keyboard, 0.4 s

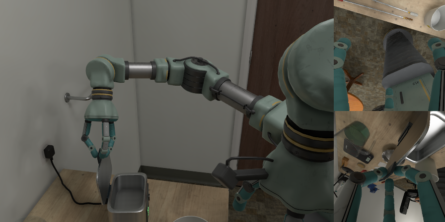R -193 521 722, -2 85 -53, 100 0 -4, 16, tips 0 -13 147, 15 9 147, -15 9 147. L 151 341 275, 0 100 0, -56 0 83, 142, tips 0 82 147, 71 -41 147, -71 -41 147. Camera 786, 0 47 88, 100 1 0

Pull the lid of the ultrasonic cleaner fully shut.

R> d1 w1 x10 thumb 0 -1 -1 index -2 -1 0 middle 5 -3 0
